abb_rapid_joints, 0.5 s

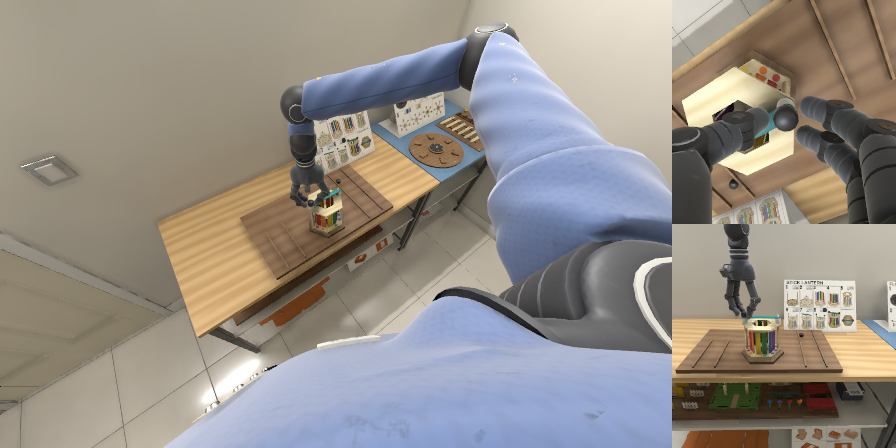R joints 90 34 -104 109 -76 -6 92, 697 -135 212, 1 0 -100, 31 95 0, 26, tips 0 -25 177, 15 24 178, -15 23 178. Torso joints 864. Base. Head -20 55. Camera 125 -30 888, 53 -19 -82, -34 -94 0
MoveAbsJ [89.6,34.4,-104.3,108.7,-76.4,-5.6,92.0], vmax, fine, tool0;
g_MoveTo 26.0;
Set_thumb [0.0,-25.3,176.7];
Set_index [15.2,23.6,177.8];
Set_middle [-15.2,22.8,177.6];
Set_torso [863.5];
Set_base [0.0,0.0,0.0];
Set_head [-19.9,55.1];

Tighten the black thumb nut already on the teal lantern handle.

MoveAbsJ [92.7,33.6,-108.6,108.5,-73.1,-3.7,37.7], vmax, fine, tool0;
g_MoveTo 26.3;
Set_index [15.2,23.2,177.8];
Set_middle [-15.2,23.3,177.6];
Set_torso [864.8];
Set_head [-19.7,55.1];
